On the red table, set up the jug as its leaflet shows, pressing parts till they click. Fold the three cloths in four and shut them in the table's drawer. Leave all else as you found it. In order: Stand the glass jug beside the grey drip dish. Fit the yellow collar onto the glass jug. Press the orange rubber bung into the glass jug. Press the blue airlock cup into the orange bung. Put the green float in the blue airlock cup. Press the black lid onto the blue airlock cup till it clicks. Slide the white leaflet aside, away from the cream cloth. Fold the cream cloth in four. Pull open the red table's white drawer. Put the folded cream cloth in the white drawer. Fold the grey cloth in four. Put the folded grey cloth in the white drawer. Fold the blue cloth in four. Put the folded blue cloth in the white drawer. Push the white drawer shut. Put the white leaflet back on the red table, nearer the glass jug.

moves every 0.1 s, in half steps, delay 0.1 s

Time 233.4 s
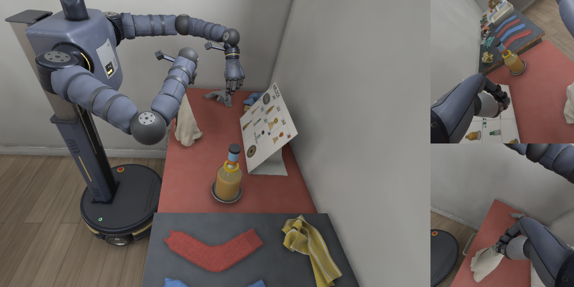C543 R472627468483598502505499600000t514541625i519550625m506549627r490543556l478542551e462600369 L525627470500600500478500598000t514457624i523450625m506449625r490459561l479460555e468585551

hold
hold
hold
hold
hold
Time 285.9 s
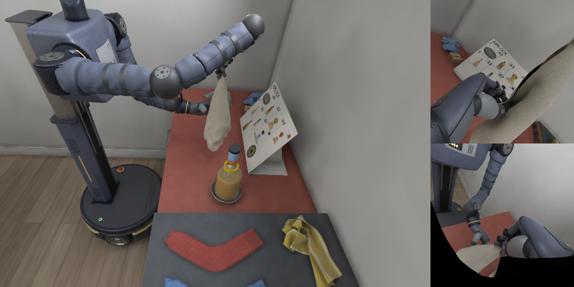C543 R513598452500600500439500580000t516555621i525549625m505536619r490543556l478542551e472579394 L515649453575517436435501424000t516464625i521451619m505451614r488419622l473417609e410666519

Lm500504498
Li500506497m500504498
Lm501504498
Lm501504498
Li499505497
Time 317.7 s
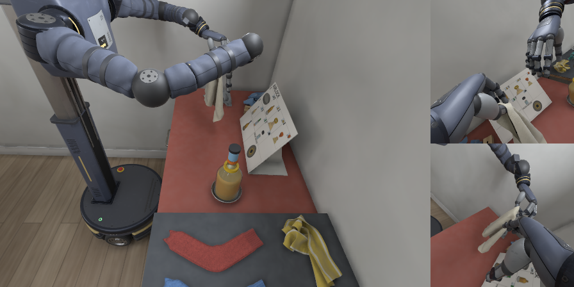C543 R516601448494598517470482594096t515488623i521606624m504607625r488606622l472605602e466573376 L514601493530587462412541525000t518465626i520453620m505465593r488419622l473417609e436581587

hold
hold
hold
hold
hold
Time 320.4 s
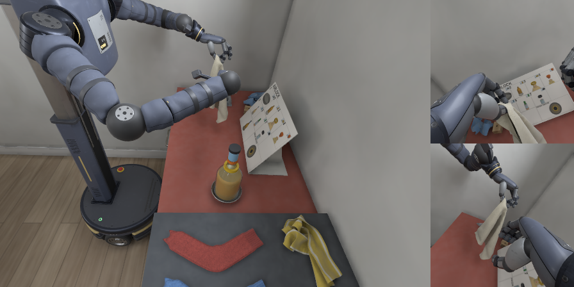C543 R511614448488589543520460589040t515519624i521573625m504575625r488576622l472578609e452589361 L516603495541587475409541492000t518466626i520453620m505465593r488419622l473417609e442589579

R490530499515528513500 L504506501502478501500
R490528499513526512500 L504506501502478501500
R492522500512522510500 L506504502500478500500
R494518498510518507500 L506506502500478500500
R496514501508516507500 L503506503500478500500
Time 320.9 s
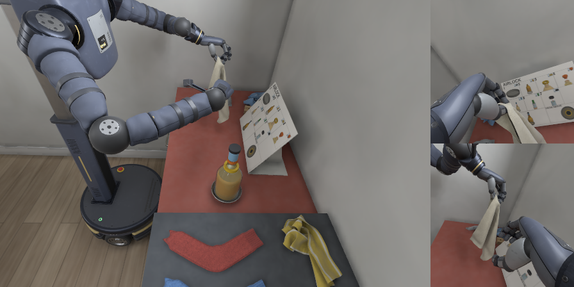C543 R509621448491582556544453576041t515519625i521575625m504575625r488575622l472578609e443595354 L517605496545588484412540474000t518466626i520453620m506465593r488419622l473417609e447592573

R496514501506514506500 L503506503500476500500
R494516500506514506500 L504506501500476500500
R494516500506514506500 L506506502502476501500e522504469
R494516500508514507500 L506506502502476501500
R496514501508514507500 L504506501501478498500
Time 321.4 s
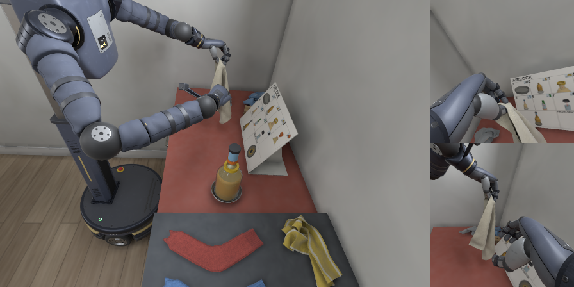C543 R508625448494578563557451566041t515519625i521575625m504575625r488575622l472578609e438598352 L519606497548588494420541455000t518466626i520453620m506465593r488419622l473417609e452595565

R496514501508516507500 L504506501500478500500
R493514502506516506500 L505506504500476500500
R493516502506516506500 L506504502500476500500
R496516501508514507500 L504506501500478500500
R495518503508514507500 L506504502500480500500
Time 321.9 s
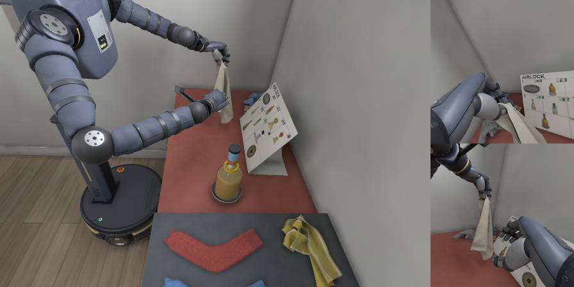C543 R507628449499573569569451553041t515519625i521575625m504575625r488575622l472578609e433600349 L520608498548587504432541439000t518466626i520453620m506465593r488419622l473417609e456598556

R495516503506516506500 L507504498501480498500e501532456
R495514503506514506500 L507498492501484498500e469596417
R495510503506510506500 L501506502502484501500e449614405
R495510503505510506500 L499510510501482502500e464570433
R495512503505514506500 L502506507500482500500e486528456
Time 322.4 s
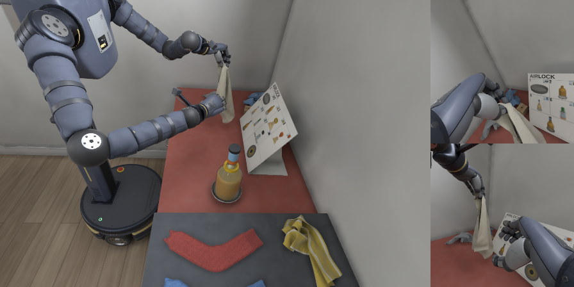C543 R506632449503568573578452541041t515519625i521575625m504575625r488575622l472578609e430602348 L521609499546588513443540428000t518466626i520453620m506465593r488419622l473417609e452613539

R496514505506514506500 L505504504501482498500e491520455
R497516503508514507500 L505506504501482498500e488522450
R495516503508514507500 L504506501500482500500e488520450
R494514505508516507500 L504504501500484500500e491514455
R494512505508516507500 L504502501502484499500e493508460
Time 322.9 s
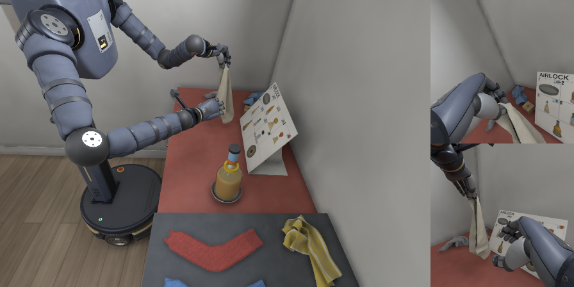C543 R505636450509563577585455527041t515519625i521575625m504575625r488575622l472578609e431600347 L522611500544588520456540420000t518466626i520453620m506465593r488419622l473417609e448620526

R494514505506514506500 L504502501501486498500e496504465
R494516505506514506500 L503504503500486500500e495504469
R496514505506514506500 L503504503500488500500
R496514505506514506500 L502502501500490500500e496502478
R496514505508516507500
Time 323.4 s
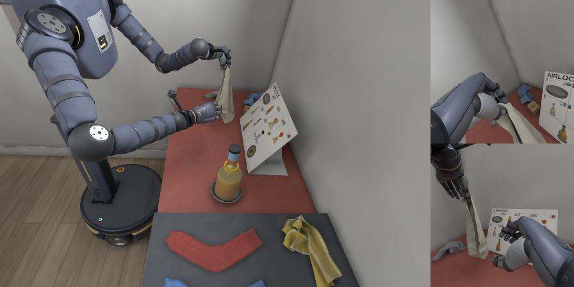C543 R504640452517559579590459512041t515519625i521575625m504575625r488575622l472578609e434596347 L523612501541587526466541415000t518466626i520453620m506465593r488419622l473417609e447621517

R494518506508516509500
R493522510510520509500
R492524512513526512500 L500500500
R492526512513528512500
R492526512513528512500
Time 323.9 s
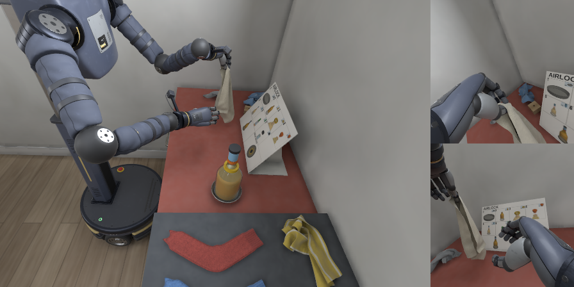C543 R503645454527553581594468489041t515519625i521575625m504575625r488575622l472578609e435600350 L523612500541588526467541415000t518466626i520453620m506465593r488419622l473417609e447621515

R492526512513526512500
R494524513514526510500
R494524513512524510500
R492524512511524512500
R495522511512524510500
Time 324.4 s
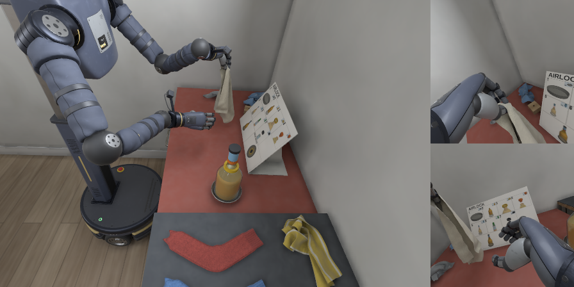C543 R501652457541547578591480464041t515519625i521575625m504575625r488575622l472578609e433610357 L523612500541588526467541415000t518466626i520453620m506465593r488419622l473417609e447621515

R495520511512522510500
R494518513510520509500
R494518513510520509500
R497516511508518507500
R497516510508516507500
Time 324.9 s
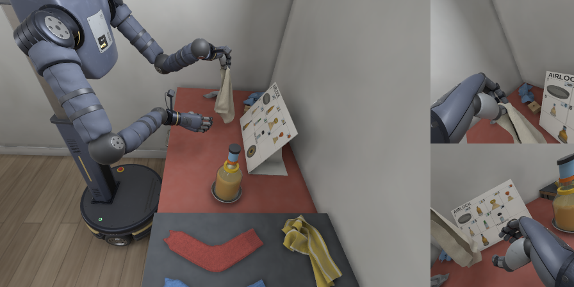C543 R500657460552543573583493445041t515519625i521575625m504575625r488575622l472578609e431618365 L523612500541588526467541415000t518466626i520453620m506465593r488419622l473417609e447621515

R495514509508516507500
R496512507506514506500
hold
hold
R500500500500500500500
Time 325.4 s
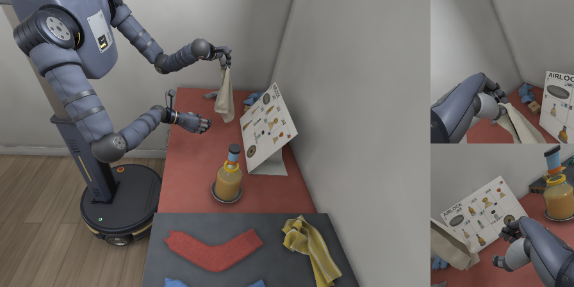C543 R500660462558542570577500436041t515519625i521575625m504575625r488575622l472578609e430623371 L523612500541588526467541415000t518466626i520453620m506465593r488419622l473417609e447621515

hold
hold
R500498500
hold
R502498501
hold
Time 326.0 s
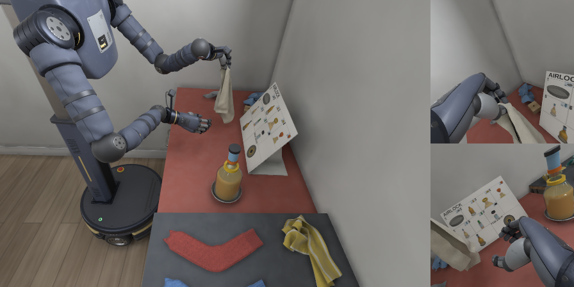C543 R500660462558542570577500436041t515519625i521575625m504575625r488575622l472578609e430623371 L523612500541588526467541415000t518466626i520453620m506465593r488419622l473417609e447621515

hold
hold
hold
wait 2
R500500506t500505500i500495500m500495500r500495500l500495500
R501500511501502498500e509502511
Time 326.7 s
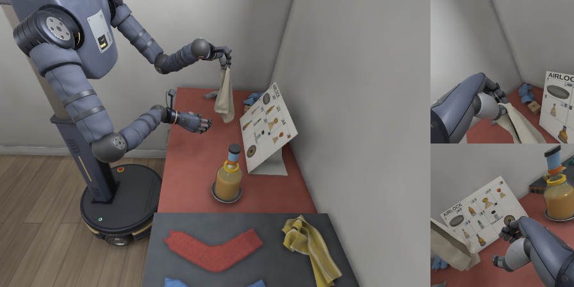C543 R500659462558542570577500436041t515519625i521575625m504575625r488575622l472577609e430623371 L523612500541588526467541415000t518466626i520453620m506465593r488419622l473417609e447621515

R504500514502504499500t500505500i500495500m500495500r500495500l500495500
R505500516502504499500t500503499i500499500m500499500
R504500520502504499500t500508498i500497499m500499499
R502500520502504499500t500502500i500499500m500499500
R504500520502504499500t500505499i500496500m500498500
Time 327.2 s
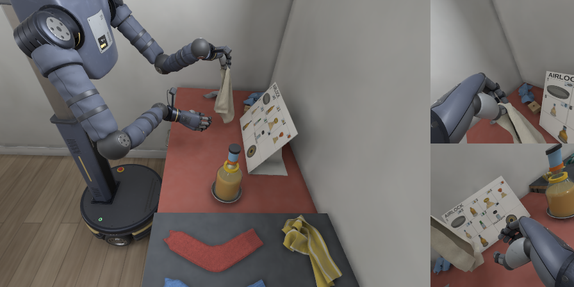C543 R501659466561540569575500434026t515528623i521569625m504569625r488569622l472572609e431625375 L523612500541588526467541415000t518466626i520453620m506465593r488419622l473417609e447622515

R504500520502504499500t501509498i500495499m500497500
R504498522503504497500t500496500i500501500m500500501
R506500523501504496500t500493502
R506500523502504499500t499492502m500502500
R504500520502504499500
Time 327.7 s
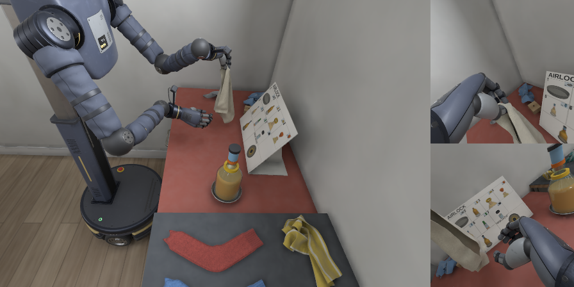C543 R503659472564537567573500431027t515526624i521568625m504568626r488569622l472572609e432627382 L523612500541588526467541415000t518466626i520453620m506465593r488419622l473417609e447622515

R503500518502504499500
R503500518502504499500
R504500514
R503500511501502498500
R502500507
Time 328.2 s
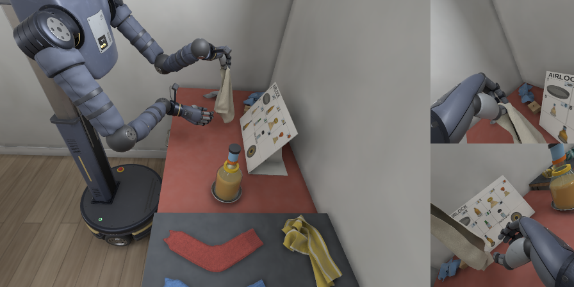C543 R504659476566535566570500429029t515525624i521569625m504569625r488569622l472572609e432629388 L523612500541588526467541415000t518466626i520453620m506465593r488419622l473417609e447622515

hold
hold
hold
R505500506502502499500t500502500r500496500l501496500
R511500512503504497500t500507499i500498500m500499500
R514502517504506495500t500503500m500497500
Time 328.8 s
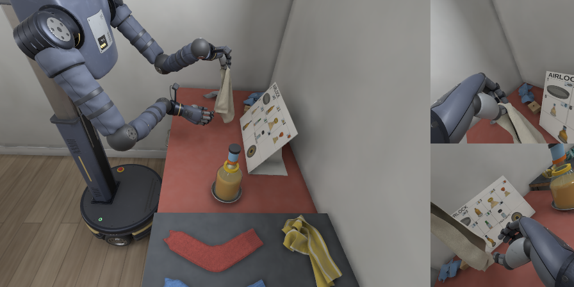C543 R505659477568534566570500428029t515525624i521569625m504569625r488568622l472571609e432630390 L523612500541588526467541415000t518466626i520453620m506465593r488419622l473417609e447622515

R514502517504506495500t500503499i500499500m500499500l500499500
R512502514504504495500t501507498i500497499m500498499
R512500514504504495500t500501500i499500500m499500500e509498524
R515502513505504497500t500504500i500498500m500499500
R514502515503504497500t500507498i500496499m500498499
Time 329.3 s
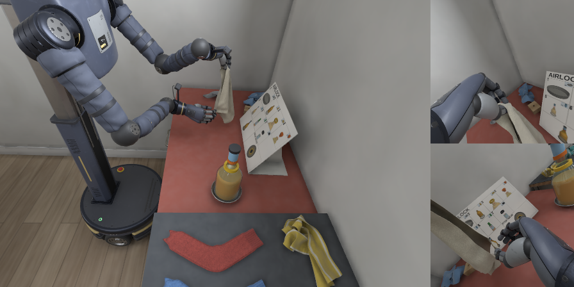C543 R509659481572528563566500425018t516533623i521566625m504567625r488565622l473568609e433630397 L523612500541588526467541415000t518466626i520453620m506465593r488419622l473417609e447622515

R514500508t500496501i500499501m500498501
R513500506501502498500m500499501
R512500502
R512500502
R514500502
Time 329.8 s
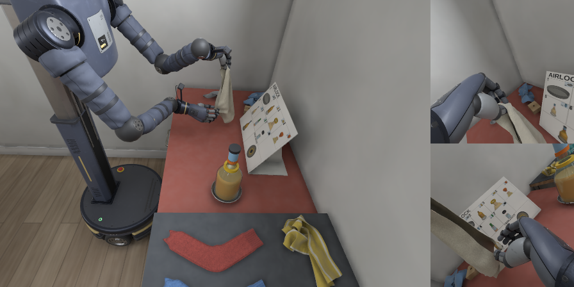C543 R512660484574526562564500424021t515529624i521565626m504565625r488565622l473568609e435630402 L523612500541588526467541415000t518466626i520453620m506465593r488419622l473417609e447622515

R514500502
R512500502
R512502502
R512502502
R511500499
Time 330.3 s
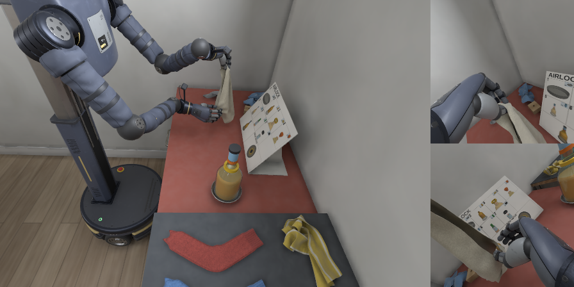C543 R516660484574526562564500424021t515529624i521565626m504565625r488565622l473568609e436630404 L523612500541588526467541415000t518466626i520453620m506465593r488419622l473417609e447622515

R511500499
R513500500
R512500502
R510500501
hold
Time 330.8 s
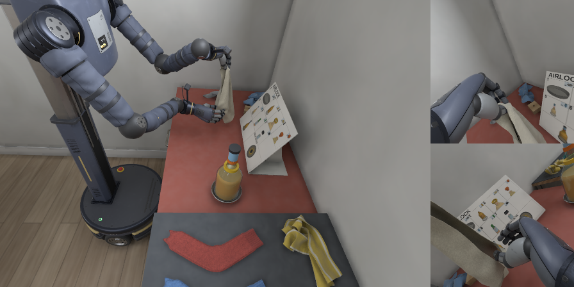C543 R519660484574526562564500424021t515529624i521565626m504565625r488565622l473568609e437629405 L523612500541588526467541415000t518466626i520453620m506465593r488419622l473417609e447622515

R502500501
hold
hold
Rt500505500i500494500m500495500r500496500l500496500
Ri500493500r500495500l500495500
Rt500505500i500493500m500494500r500495500l500495500
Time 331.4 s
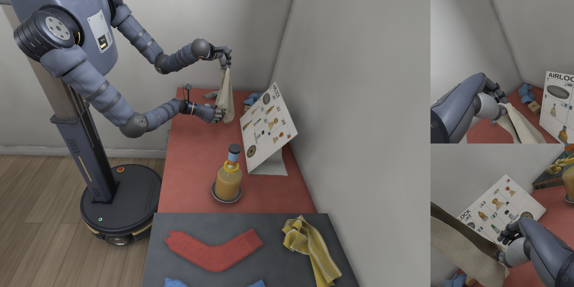C543 R520660484574526562565500424016t515531625i521562626m504563626r488563622l472565609e437629405 L523612500541588526467541415000t518466626i520453620m506465593r488419622l473417609e447622515

Rt500505500i500493500m500494500r500495500l500495500
Rt500505500i500493500m500494500r500495500l500495500
Rt500505500i500493499m500494500r500495500l500495500
Rt500505500i500492498m500494500r500495500l500495500
Rt500505500m500494500r500495500l500495500
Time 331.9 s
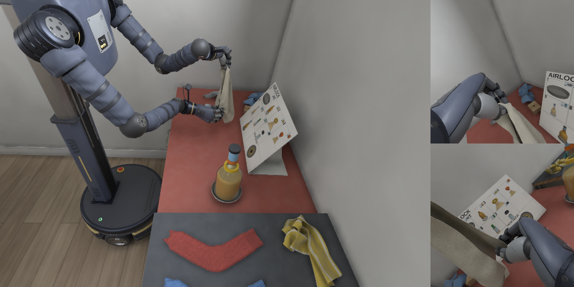C543 R520660484574526562565500424000t515538625i521552626m504554626r488555622l472557609e437629405 L523612500541588526467541415000t518466626i520453620m506465593r488419622l473417609e447622515

Rt500507499m500493499r500495500l500494500
Ri500496499m500497499r500494500l500494500
Rt501512496i499492497m501497497
Rt501518494i499489496m501495497
Rt502520493i499489496
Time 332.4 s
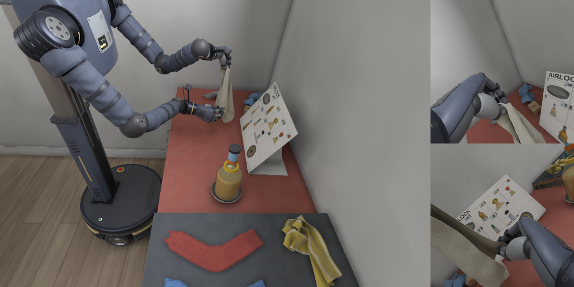C543 R520660484574526562564500424000t515538626i521551626m504550626r488548622l472549609e437629405 L523612500541588526467541415000t518466626i520453620m506465593r488419622l473417609e447622515

hold
hold
Ri498490496
hold
hold
hold
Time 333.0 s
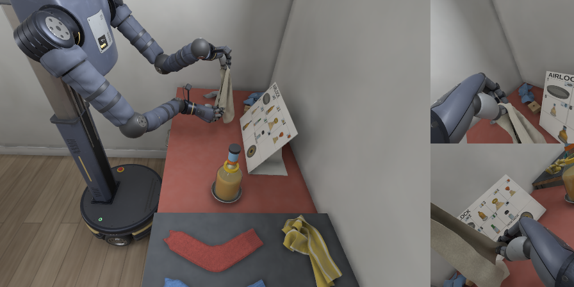C543 R520660484574526562564500424000t514539625i521551626m504550626r488547622l472549609e437629405 L523612500541588526467541415000t518466626i520453620m506465593r488419622l473417609e447622515

hold
hold
hold
hold
hold
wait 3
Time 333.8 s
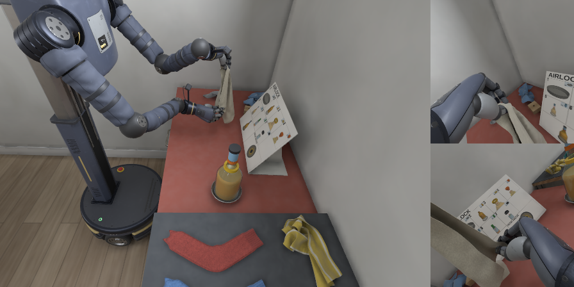C543 R520660484574526562565500424000t514539625i521551626m504550626r488547622l472549609e437629405 L523612500541588526467541415000t518466626i520453620m506465593r488419622l473417609e447622515

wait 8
Re487508502
Re475516505
R499498498502498501500 L498500501500502500500
R500496492502492499500e491504483 L498500501500504500500
R502496488502488499500 L499502502500506500500
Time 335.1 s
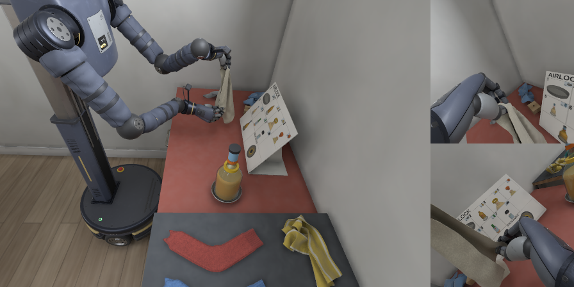C543 R520660484573525563566500424000t514539625i521551626m504550626r488547622l472549609e434631405 L523612501541588526466541415000t518466626i520453620m506465593r488419622l473417609e447622516

R500496487502486499500 L499502502502508501500
R502494486504486499500 L498502501502510501500
R502494486504486499500 L498504501500510500500
R502492486505484497500 L497504503500510500500
R502492486505482497500 L497504503500510500500
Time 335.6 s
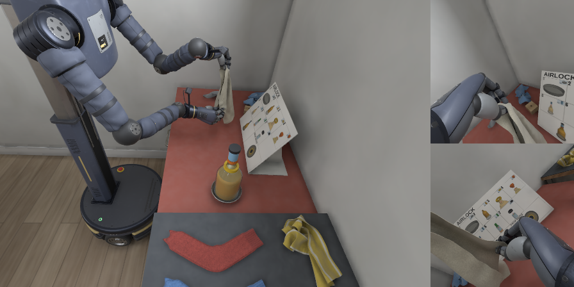C543 R520659481564522573575502434000t514539625i521551626m504550626r488547622l472549609e434630397 L523613501543587523460541418000t518466626i520453620m506465593r488419622l473417609e445623519

R501494484505482497500e498494464 L499504502500512500500
R501494484507482498500 L499504502502512501500
R501492484507480498500 L498504501502510501500
R502490486505480497500 L498504501500510500500
R503492484505480497500 L498504501500512500500
